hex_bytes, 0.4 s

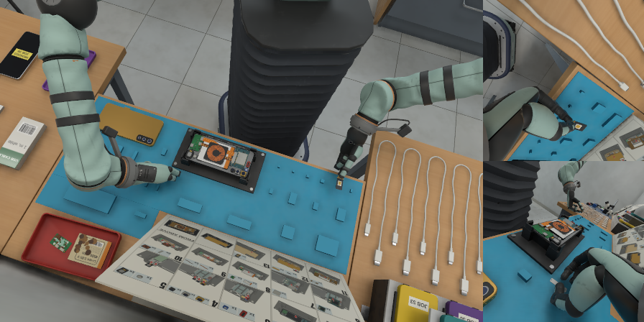R -130 718 247, 8 94 32, 98 -3 -18, 1, tips 15 29 91, 15 49 91, 6 37 62. L 292 684 238, -45 6 -89, 5 -99 -9, 0, tips 14 -35 104, 15 -44 105, 5 -38 52. Base. Camera 724, 7 93 36, 100 -8 0

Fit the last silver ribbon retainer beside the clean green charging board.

7E68128467F4804817FC1800800800800800800800800800800800800800800800FFF800800800800800800800800800800800800
